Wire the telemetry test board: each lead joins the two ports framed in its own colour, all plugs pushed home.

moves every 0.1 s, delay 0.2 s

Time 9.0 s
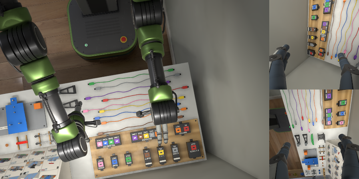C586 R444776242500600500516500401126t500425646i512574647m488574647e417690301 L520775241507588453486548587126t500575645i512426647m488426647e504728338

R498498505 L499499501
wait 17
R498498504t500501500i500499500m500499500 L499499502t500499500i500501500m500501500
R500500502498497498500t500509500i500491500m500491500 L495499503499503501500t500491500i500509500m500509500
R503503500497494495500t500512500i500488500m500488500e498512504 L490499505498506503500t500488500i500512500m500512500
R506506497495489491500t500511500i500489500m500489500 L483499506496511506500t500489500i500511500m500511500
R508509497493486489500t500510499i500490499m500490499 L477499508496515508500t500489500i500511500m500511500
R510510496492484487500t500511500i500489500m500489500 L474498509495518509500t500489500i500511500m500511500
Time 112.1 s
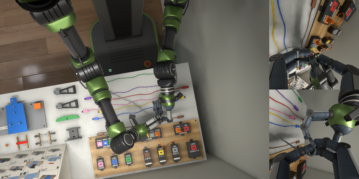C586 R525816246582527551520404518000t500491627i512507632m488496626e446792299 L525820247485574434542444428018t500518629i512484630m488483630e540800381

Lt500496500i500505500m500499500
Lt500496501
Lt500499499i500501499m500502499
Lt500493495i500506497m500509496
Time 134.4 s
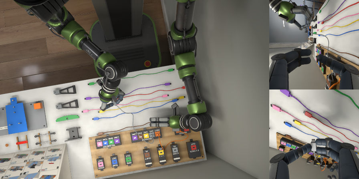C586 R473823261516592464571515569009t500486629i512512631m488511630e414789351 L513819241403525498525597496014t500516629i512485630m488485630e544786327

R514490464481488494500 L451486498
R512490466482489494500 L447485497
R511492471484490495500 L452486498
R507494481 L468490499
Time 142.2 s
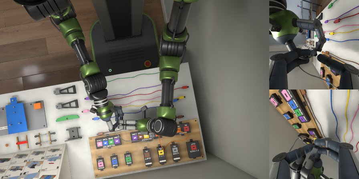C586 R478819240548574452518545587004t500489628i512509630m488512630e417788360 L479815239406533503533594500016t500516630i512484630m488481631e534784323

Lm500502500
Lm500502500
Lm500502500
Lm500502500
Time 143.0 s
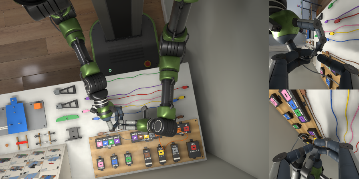C586 R478819240548574452518545587004t500490629i512509630m488512630e417788360 L479815239406533503533594500014t500516630i512485631m488484631e534784323

hold
hold
L500500502500495501500
Ri500499500 L500500504500489503500
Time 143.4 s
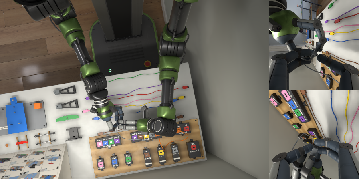C586 R478819240548574452518545587004t500489629i512509630m488512630e417788360 L479815239406533503533594500013t500516630i512485631m488486631e534784323

L501500505500485504500
L501500505500485504500
Ri500500499 L501500504500489503500
hold
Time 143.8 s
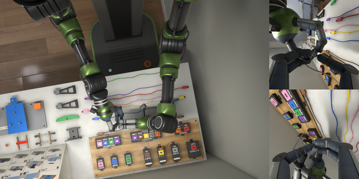C586 R478819240548574452518545587004t500489629i512509630m488512630e417788360 L479815239405531494531595503013t500516630i512485631m488486631e534786328

Rt500503498
Lt500496500i500504500m500504500
Ri500499500 Lt500495500i500505500m500505500
Rt500504498 L500499501t500495500i500505500m500505500
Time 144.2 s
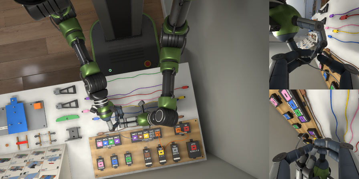C586 R478819240548574452518545587004t500489629i512509630m488512630e417788360 L479815240405529485528596506013t500516630i512485631m488486631e535788333

Ri500498500m500493497 Lt500494500i500505500m500505500
Rt500505497i500498499 Lt500494499i500505500m500505500
Lt500494499i500501500m500505500
Lt500498499m500501500
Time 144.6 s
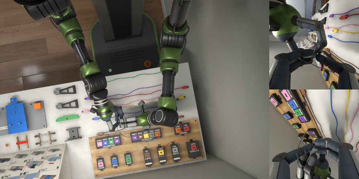C586 R478819240548574452518545587004t500489629i512509630m488512630e417788360 L479815240405528485528596506004t500511630i512490631m488491631e535788333

Rt500504499i500499500 Lt500488492i500509495m500508495
Lt500479482i500517489m500515489
Lt500474474i500523484m500521484
Rt500504498i500499499 Lt500476476m500516488
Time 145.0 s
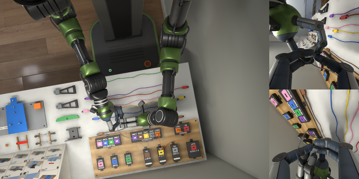C586 R478819240548574452518545587004t500490628i512508630m488512630e417788360 L479815240405528485528596506000t500509630i512491631m488494631e535788333

Lt500478479m500513491
Lt500479482i500525482m500510493
hold
hold
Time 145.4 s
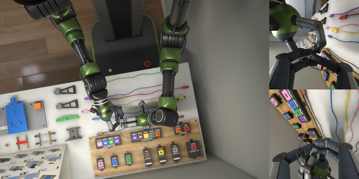C586 R478819240548574452518545587004t500489629i512508630m488512630e417788361 L480816240405529485528596506000t500504626i512489633m488503625e535788333

Rt500505497
hold
hold
Rt500506497i500498499
Rm500493497
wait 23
Rt500506496m500494498
hold
hold
Rt500507496m500493498
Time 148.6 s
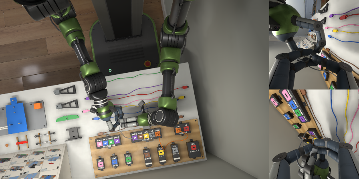C586 R478819240548574452518545587003t500489629i512508630m488512629e417788361 L480816240405529485528596506000t500504625i512488634m488503625e535788333

Ri500497498
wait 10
R500499501
hold
hold
hold
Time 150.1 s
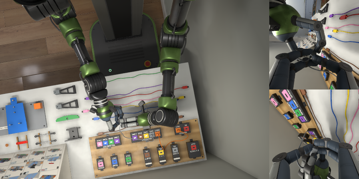C586 R478819240548574452518545587003t500490628i512508629m488512630e417788361 L480816240405528485528596506000t500503625i512488634m488504625e535788333

hold
R501500501t500503498i500499499m500496499
R502501501t500499500i500501500m500499500
Rt500498500i500502500m500501500
Rt500497500i500503500m500503500
Rt500497500i500504500m500505500 Li500527480m500510494
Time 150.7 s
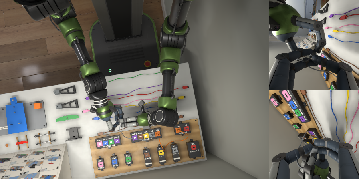C586 R478819241548574452518545587005t500488629i512508629m488512630e417788361 L480815240405528485528596506000t500503625i512488634m488503625e535788333

R500500501t500494500i500508500m500506500 Lt500483486i500525482m500508495
Rt500494500i500508501 Lt500486489i500522484m500505497
Lt500488493i500520487m500503499
Rm500501501 Lt500491495i500517489m500500501
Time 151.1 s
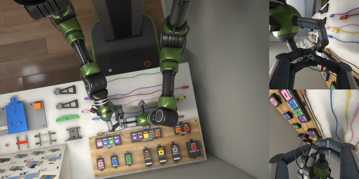C586 R479819240548574452518545587015t500483629i512514629m488517630e417788360 L479815240405528485528596506000t500503625i512488634m488503625e535788333

Rt500500501 Lt500491495m500501500
R498498503501501499500
R495497505502503498500
R488494511504507496500 L503499500499501499500
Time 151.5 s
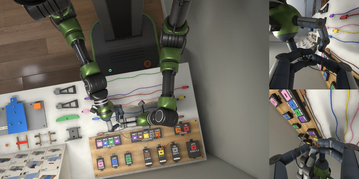C586 R478819240548574452518545587021t500480629i512518630m488519631e417788360 L479815240405528485528596506000t500504627i512488634m488501627e535788333

R481491517506510494500t500501500m500499500 L508500497498502498500
R482489517510512492500t500503499i500499500m500498499 L517500491495505495500
R490489512514511491500t500509495i500494498m500493497 L528500485491509492500
R503491505518509491500t500504498i500498499m500497499 L538500479488512490500
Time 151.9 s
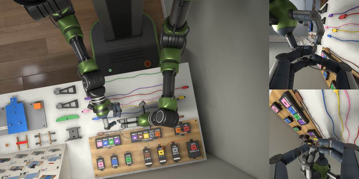C586 R475818243548574452525541588021t500481630i512518630m488518631e416787364 L480815240405529486529596505000t500504627i512488634m488501626e535788333

R514493498520506491500t500509495i500493497m500493497 L543500476487514488500
R520495495521504490500t500500501i500499500m500499500 L545501475486514488500
R522494494522503490500t500497503i500501502m500501502 L545500475486514487500
R522494494522503490500 L545500476486514487500t500488491i500519487m500505497
